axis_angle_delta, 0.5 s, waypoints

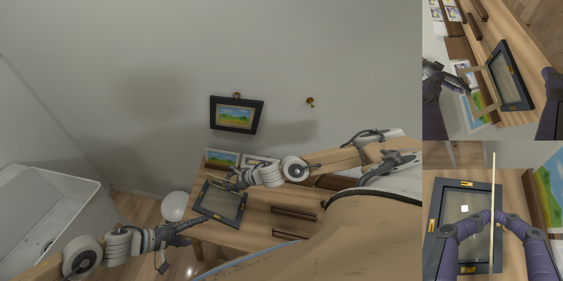R 368 -297 139, 60 26 -76, 57 -81 17, 0, tips 0 -7 144, 0 6 144. L 256 -90 147, -18 -85 -49, 1 50 -87, 126, tips 0 75 146, 0 -74 147. Base. Head -31 43. Camera 85 -45 741, 62 -38 -69, -52 -85 0

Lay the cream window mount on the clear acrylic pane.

right position: 0.2 -0.3 -0.7; rotation: 0.61 -0.77 0.17 2.0; thumb: 0.0 1.6 -0.9; index: 0.0 -2.5 -1.5
left position: 0.0 0.0 0.0
base: 0.0 0.0 0.0
head: 0.1 0.1
